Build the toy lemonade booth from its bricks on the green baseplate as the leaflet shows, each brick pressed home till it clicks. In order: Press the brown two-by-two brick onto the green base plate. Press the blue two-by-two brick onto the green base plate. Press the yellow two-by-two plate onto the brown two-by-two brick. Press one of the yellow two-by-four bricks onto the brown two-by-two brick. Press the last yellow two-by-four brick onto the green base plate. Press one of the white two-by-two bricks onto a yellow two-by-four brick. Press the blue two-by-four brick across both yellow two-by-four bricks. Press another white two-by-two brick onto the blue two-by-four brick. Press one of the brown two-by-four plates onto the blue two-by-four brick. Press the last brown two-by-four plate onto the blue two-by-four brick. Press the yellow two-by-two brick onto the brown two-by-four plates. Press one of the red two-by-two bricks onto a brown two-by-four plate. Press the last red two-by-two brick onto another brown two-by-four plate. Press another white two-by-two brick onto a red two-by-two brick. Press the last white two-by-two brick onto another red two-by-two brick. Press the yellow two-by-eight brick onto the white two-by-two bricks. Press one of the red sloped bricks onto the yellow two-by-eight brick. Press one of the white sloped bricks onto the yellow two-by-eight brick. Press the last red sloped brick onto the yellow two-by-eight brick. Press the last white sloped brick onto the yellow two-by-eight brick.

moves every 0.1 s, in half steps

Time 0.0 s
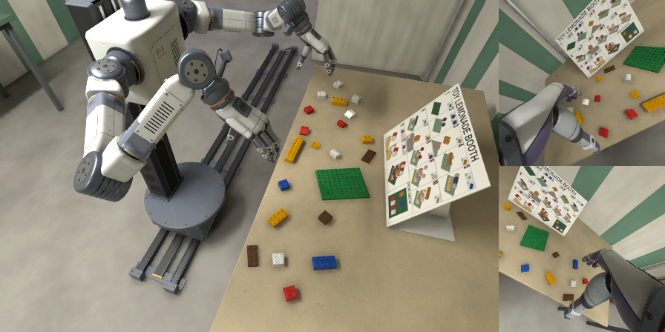C549 R497628377500600500594500466096t515488623i521606624m504606625r487607622l472604602e414629355 L553651494500600500406500534096t515512623i521394624m504394625r487393622l472396602e509644572

hold
hold
Li501500500r500511501l500502501
Li502500500m501500500r500542494l502524507
Li502500500m502500500r502563467l506554496
Lr503549448l507560467
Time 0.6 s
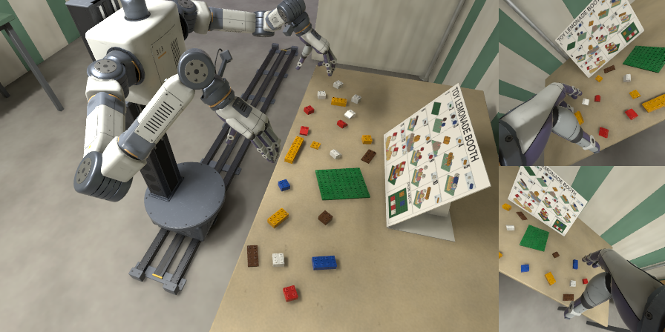C549 R497628377500600500594500466096t515488623i521606624m504606625r487607622l472604602e414629355 L553651494500600500406500534096t515512623i523395624m505394625r489452600l476440604e509644572

Ll504536455
Ll501509467
Lr500500496l500499486
Lr500499495l501499494
B500498496
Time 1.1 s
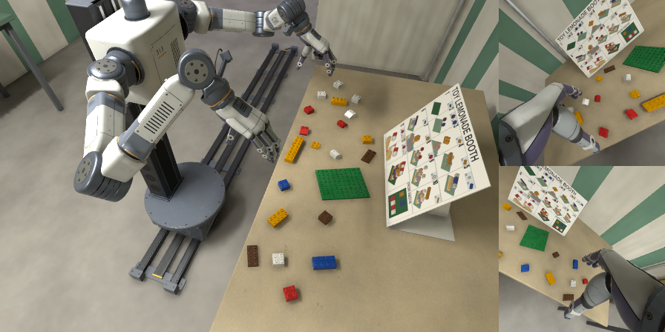C549 R496628377500600500594500466096t515488623i521606624m504606625r487607622l472604602e414629355 L553651494500600500406500534096t515512623i523394624m506394625r490460568l479461560e509644572

B500491485
B500482471
B500473457
B502465445
B504460436
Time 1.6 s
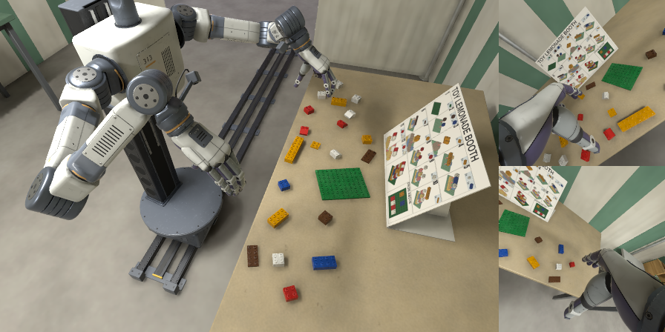C549 R473627351500600500588500453096t515488623i521606624m504606625r487607622l472604602e393629344 L546651459500600500412500547096t515512623i523394624m506394625r490460566l479461559e514644548

B505456429
B507454427
B511455427
B513459431
B512464437
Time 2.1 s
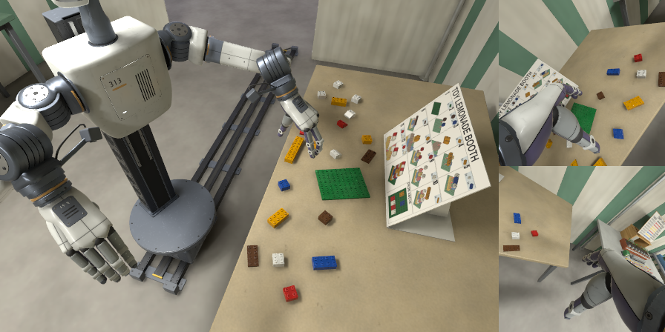C549 R427628311500600500572500431096t515488623i521606624m504606625r487607622l472604602e346629326 L526651396500600500428500569096t515512623i523394624m506394625r490460566l479461559e517644490

B512470448
B511478460
B508485472
B503493487
hold
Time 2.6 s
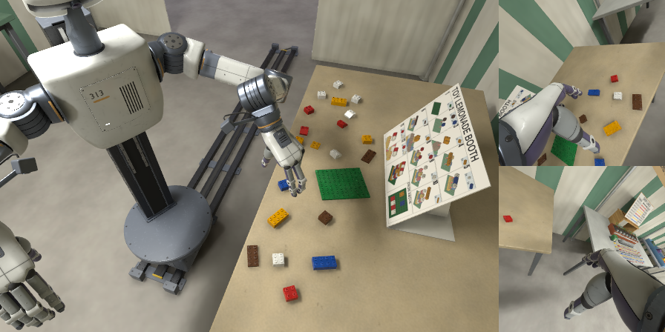C549 R406628298500600500564500423096t515488623i521606624m504606625r487607622l472604602e324629322 L514651371500600501436500577096t515512623i523394624m506394625r490460566l479461559e515644461

hold
hold
hold
hold
hold
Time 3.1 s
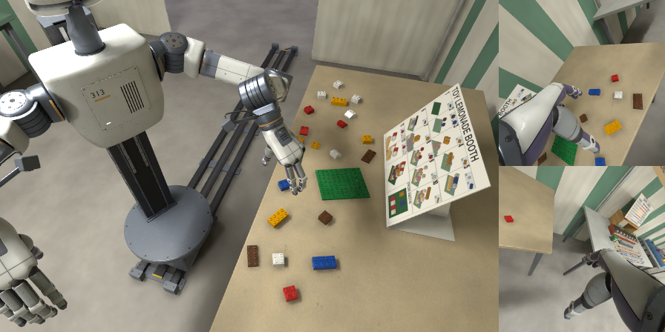C549 R407628298500600500564500424096t515488623i521606624m504606625r487607622l472604602e325629322 L514651372500600500436500577096t515512623i523394624m506394625r490460566l479461559e515644462

hold
hold
hold
hold
R500504500 L500502500
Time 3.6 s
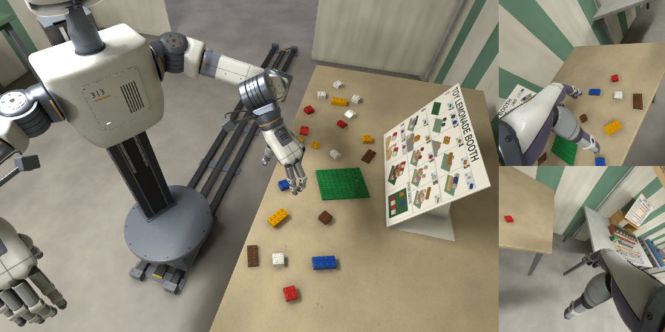C549 R407628299500600500564500424096t515488623i521606624m504606625r487607622l472604602e324629322 L514651372500600500436500577096t515512623i523394624m506394625r490460566l479461559e515644461

R500514500e500514500 L500514500e500514500
R500532500e500532500 L500532500e500532500
R500546500e500546500 L500548500e500546500
R501552498e497550501 L501552498e499550502
R500550500e497546501 L500550500e499548502
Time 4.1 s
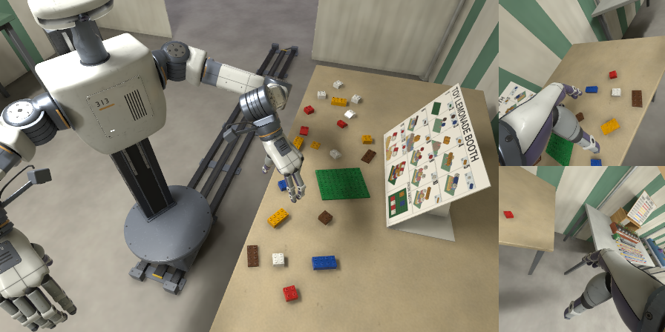C549 R407637298500600500564500423096t515488623i521606624m504606625r487607622l472604602e324636322 L514661372500600500436500576096t515512623i523394624m506394625r490460566l479461559e515652462

R500540500e500542500 L500540500e500542500
R500524500e504530498 L500524500e502528497
R500508500
hold
hold
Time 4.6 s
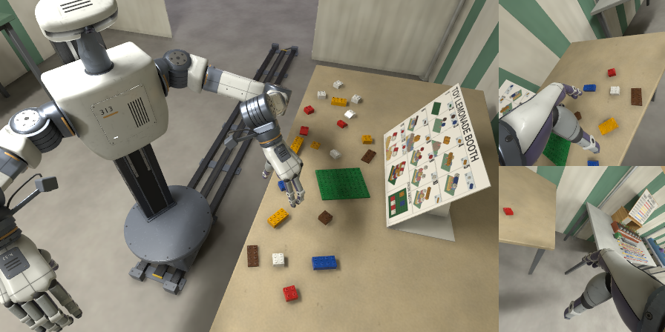C549 R407641299500600500564500424096t515488623i521606624m504606625r487607622l472604602e325643322 L514665372500600500436500577096t515512623i523394624m506394625r490460566l479461559e516658461

hold
hold
L516500500t500494501i500509501m500507500
L534500502t500488501i500515501m500512500
L556514504500498500500t500487501i501513500m500512500
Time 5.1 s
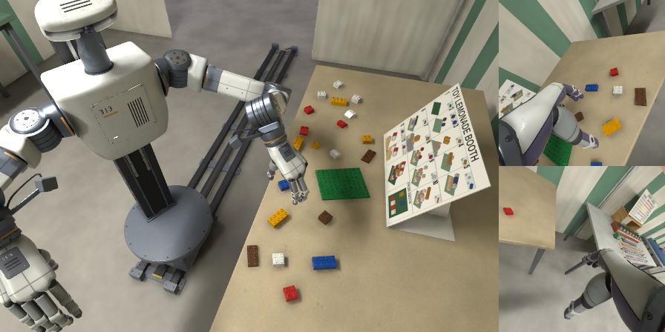C549 R407642299500600500564500424096t515488623i521606624m504606625r487607622l472604602e324643322 L519665372500600500436500576083t515503624i523407625m506403625r490460566l479461559e516657462

L571534503t500488500i501511500m500512500
L582550503t500487500i500511500m500512500
L585556503500498500500t500489500i500505500m500511500
L582560503t500495500i500504500m500505500
L580564504498498499500t499500500i500501500m501500500
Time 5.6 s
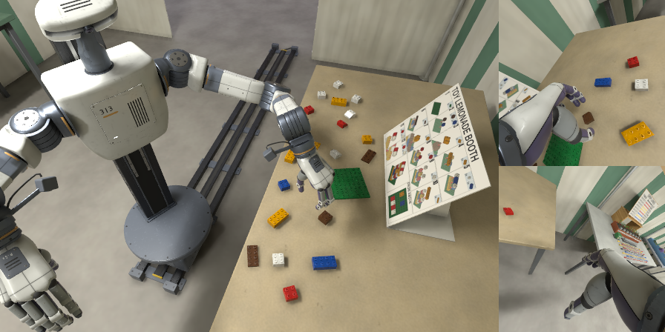C549 R407642299500600500564500423096t515488623i521606624m504606625r487607622l472604602e324643322 L539678373499600501435499576055t515488624i524418625m506418625r490460566l479461559e515661467

L573570503498498499500t500492499i499506499m500504499r500500499l500500499
L566574503t500498500i500501500m500502500r500499500l500499500
L548572501498498499500t501491499i500505500m500506499r500500499l500500499
L531566503t500503500i500498500m500499500r500500501l500500501
L515550502i500498500
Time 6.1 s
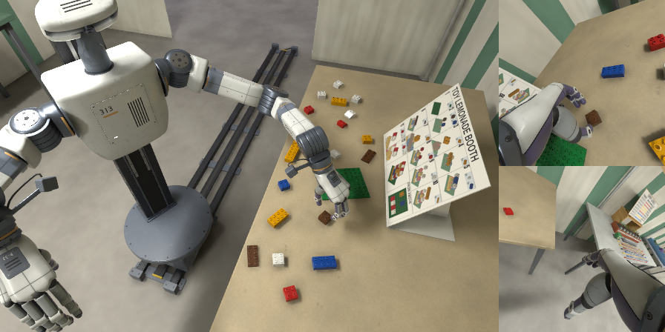C549 R407642299500600500564500423096t515488623i521606624m504606625r487607622l472604602e324643322 L552695374499600500433500575048t515484624i523421625m506421625r490460566l479461559e514666469

L506534501m500498501
hold
L500506500
Lr500500499
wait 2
L501516498503498499500t500495500i500505500m500505500
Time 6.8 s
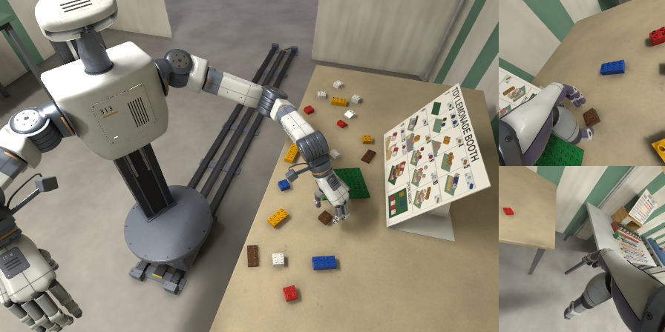C549 R407642299500600500564500423096t515488623i521606624m504606625r487607622l472604602e324643322 L552698374500600499433500575052t515487624i524420625m506420626r490460566l479461560e513668470

L501530498
L501536498t500495500i500505500m500505500
L500528500t500496500i500505500m500505500
L498516499t500497500i500505500m500505500
Lt500497500i500505500m500505500
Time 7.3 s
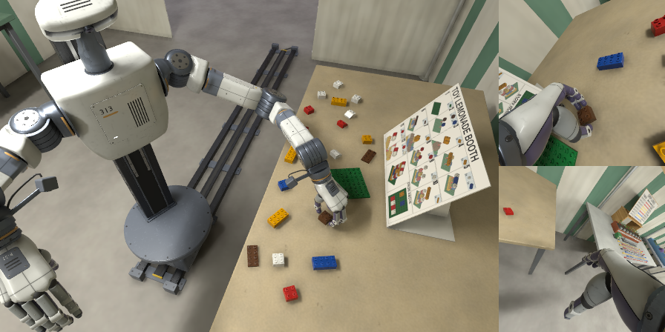C549 R407642299500600500564500424096t515488623i521606624m504606625r487607622l472604602e324643322 L552705374500600501433500574037t515480624i524428625m506428626r490460566l479461560e512670470

Lt500497500i500504500m500505500
Lt500496500i500504500m500505500
Lt500496500i500504500m500506500
L502498501t500501500i500505500m500501499
L503486502t500499500i500501500m500502499e505486503
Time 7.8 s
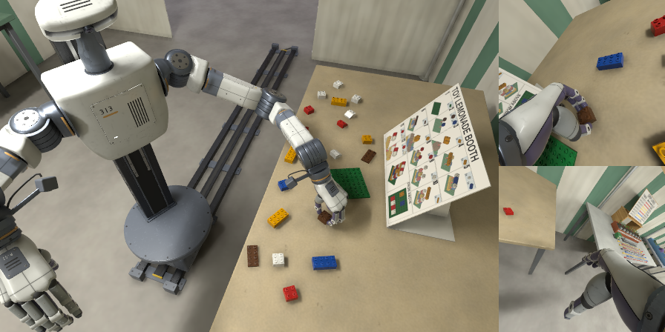C549 R407642299500600500564500424096t515488623i521606624m504606625r487607622l472604602e324643322 L552705373500600501433500574029t515478624i524434626m506434626r490460566l479461560e512670470

L507472507500504500500t501487498i499504499m500506498r500500499l500500499
L520468517500514500500t502476493i499508497m500510496r500500497l500500497
L535474531500524500500t503470491i498512496m499513495l501500497
L549480542499530502500t502472491m499514494r500500497
L556486546497534501500i498514496m499515494r500500497l501499498
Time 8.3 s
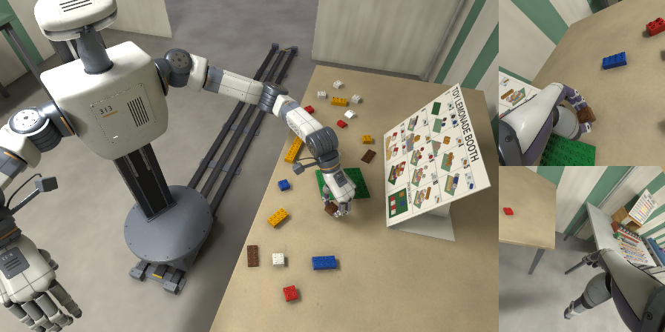C549 R407642299500600500564500423096t515488623i521606624m504606625r487607622l472604602e324642322 L558698379500600501444499583026t516475624i523434625m506435625r490460563l479461557e514665474

L557492549497534501500l500500498
L559494550500536500500r500500497l500500498
L559496550500536500500t502472491l500500498
L560496548500536500500r500499497l500499498
L559500550500536500500
